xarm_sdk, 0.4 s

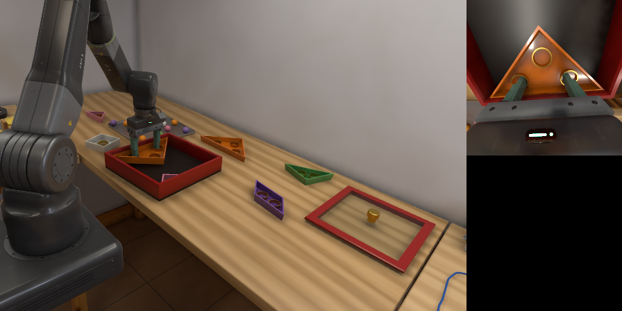R 447 222 36, 0 1 -100, -100 -10 0, 77. Base. Camera -105 -668 538, 67 60 -44, 70 -71 9
arm.set_servo_cartesian([447.2, 221.5, 35.8, -179.9, 0.3, -84.4])
arm.set_gripper_position(593)
base.move(0.0, 0.0, 0.0)

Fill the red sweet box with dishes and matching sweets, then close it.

arm.set_servo_cartesian([447.3, 222.5, 26.6, -179.9, 0.3, -84.4])
arm.set_gripper_position(709)
base.move(-0.1, 0.0, 0.0)
